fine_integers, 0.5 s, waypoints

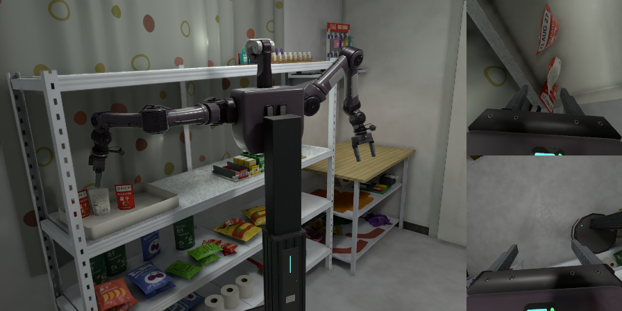R 73 -594 125, -29 -9 -95, -20 98 -4, 110. L 233 732 163, 23 19 -95, -97 11 -21, 66. Base. Camera -1352 657 633, 91 -32 -26, -35 -94 -5
7284,-59352,12478,2798,-28279,946,11000,23255,73156,16340,-19183,20933,-169,6627,0,0,0

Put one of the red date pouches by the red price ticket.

7186,-59018,12644,2792,-28283,974,11000,23134,73482,16143,-19211,20936,-210,6627,-10,110,6
